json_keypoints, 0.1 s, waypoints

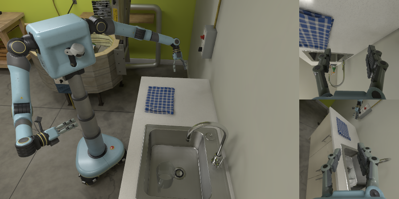R 474 -208 1243, -19 95 -25, 55 32 77, 41. L 329 763 1067, 58 -23 -78, 44 90 6, 80. Camera 1243 -339 2031, -56 47 -68, 65 76 -1
{"right": {"points": [496.8, -321.5, 1273.4, 457.2, -217.2, 1219.9, 490.7, -198.0, 1266.6]}, "left": {"points": [259.6, 791.0, 1160.7, 351.3, 808.4, 1070.1, 307.4, 718.5, 1063.9]}}

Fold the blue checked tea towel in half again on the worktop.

{"done": true}
